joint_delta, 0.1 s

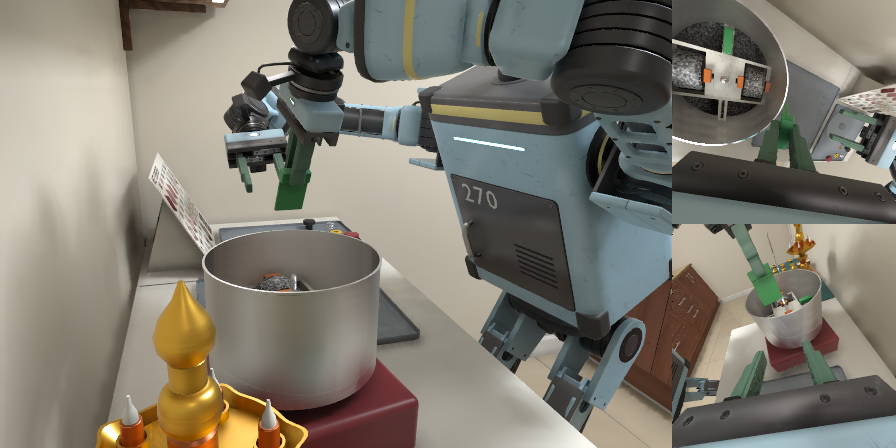R joints 118 61 -90 104 139 -51 -50, 509 -162 1090, 10 86 -50, 98 -16 -9, 51. L joints 138 22 -97 86 -60 73 -118, 521 7 1138, 5 -39 -92, -1 -92 39, 15. Torso joints 431. Base. Camera 770 636 1261, -43 -86 -28, -90 44 2

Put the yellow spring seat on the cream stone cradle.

R512618470604444540635500 L526565478582462538505485 B500500500
